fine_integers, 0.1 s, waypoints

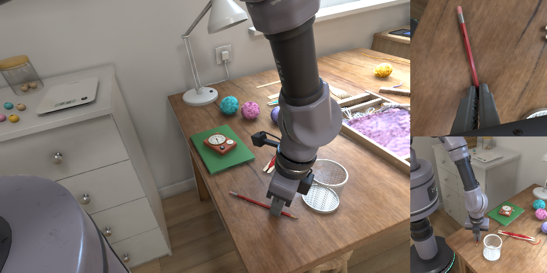R 437 -236 764, 1 13 -99, 100 -8 0, 5. Camera 91 -284 1238, 68 43 -59, 45 -89 -12
43652,-23576,76359,-22417,-20650,-1532,536

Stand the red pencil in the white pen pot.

43662,-23559,76359,-22323,-20551,-1707,0
